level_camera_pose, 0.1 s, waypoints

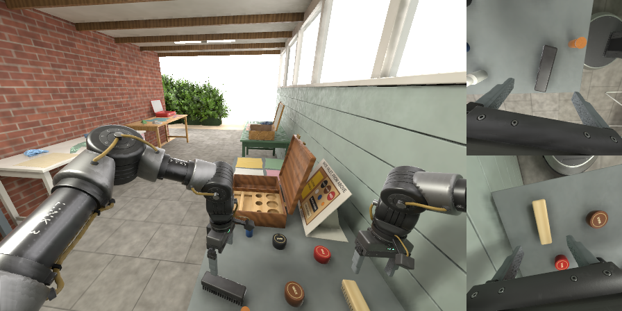R 403 489 358, 0 100 0, -100 0 8, 82. L -35 506 421, 0 100 0, -36 0 -93, 110. Base. Head 14 21. Camera 688, 0 36 93, 100 0 0
R601622340500600500400500508082 L491627355500600500464500407110 B500500500 E500500

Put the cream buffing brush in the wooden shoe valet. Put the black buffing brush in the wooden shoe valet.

R602624340500600500401500513079
